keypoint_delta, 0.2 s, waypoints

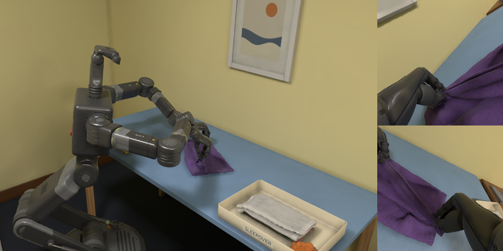R 92 851 1599, -6 100 -1, 98 6 20, 0, tips 14 37 125, 21 51 126, 2 49 126, -12 47 122, -28 49 109. L 126 895 1867, 40 91 8, -90 41 -18, 0, tips 15 -39 125, 22 -53 126, 5 -52 126, -12 -47 122, -28 -49 109. Base. Camera 1721, 1 40 92, 100 -3 0

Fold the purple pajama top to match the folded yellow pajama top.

R545529504514502502514500502t505533484i497480491m503491495r500501500l500501500 L500500501500500501500500501t504466483i497521491m500509495r500500500l500500500 B500500500
